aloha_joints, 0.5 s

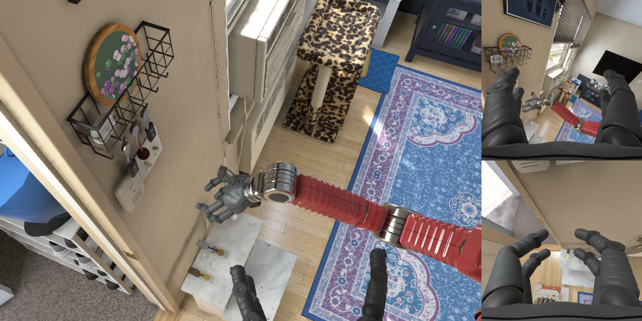R joints 19 25 -8 105 -152 73 -76, 610 -289 1181, 70 15 -70, 7 -99 -13, 40, tips 18 -28 147, 18 28 147, -18 28 147, -18 -28 147. L joints 77 19 -27 135 -114 73 -36, 348 -49 1696, 39 -92 -7, -87 -40 29, 126, tips 18 74 147, 18 -74 147, -18 -74 147, -18 74 147. Torso joints 740. Camera 375 86 2138, 19 -47 -86, -92 -38 1
[1.340, 0.339, -0.477, 2.349, -1.984, 1.277, -0.629, 1.00, 0.018, 0.074, 0.147, 0.018, -0.074, 0.147, -0.018, -0.074, 0.147, -0.018, 0.074, 0.147, 0.328, 0.442, -0.142, 1.841, -2.657, 1.278, -1.320, 0.31, 0.018, -0.028, 0.147, 0.018, 0.028, 0.147, -0.018, 0.028, 0.147, -0.018, -0.028, 0.147, 0.740]

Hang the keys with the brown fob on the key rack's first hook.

[1.340, 0.339, -0.476, 2.347, -1.983, 1.276, -0.631, 1.00, 0.018, 0.074, 0.147, 0.018, -0.074, 0.147, -0.018, -0.074, 0.147, -0.018, 0.074, 0.147, 0.533, 0.389, -0.482, 1.351, -2.777, 1.090, -1.182, 0.32, 0.018, -0.028, 0.147, 0.018, 0.028, 0.146, -0.018, 0.028, 0.146, -0.018, -0.028, 0.147, 0.739]
